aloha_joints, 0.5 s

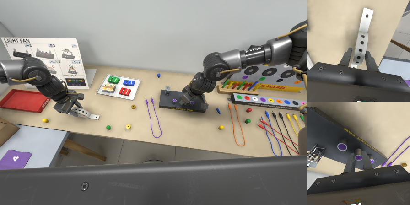R joints 94 32 -123 114 -49 -18 -53, 492 -188 61, 20 17 -97, -64 77 0, 21. L joints 94 53 -122 105 -62 -5 36, 462 403 48, 0 0 -100, -97 24 0, 40. Torso joints 761. Base. Camera 120 -3 642, 54 -2 -84, -4 -100 0
[1.642, 0.929, -2.130, 1.829, -1.076, -0.080, 0.627, 0.37, 1.647, 0.553, -2.138, 1.996, -0.848, -0.313, -0.929, 0.19, 0.761, 0.000, 0.000, 0.000]

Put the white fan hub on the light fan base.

[1.629, 0.927, -2.130, 1.822, -1.064, -0.091, 0.622, 0.00, 1.603, 0.549, -2.144, 1.954, -0.820, -0.327, -0.970, 0.00, 0.760, 0.000, 0.000, 0.000]
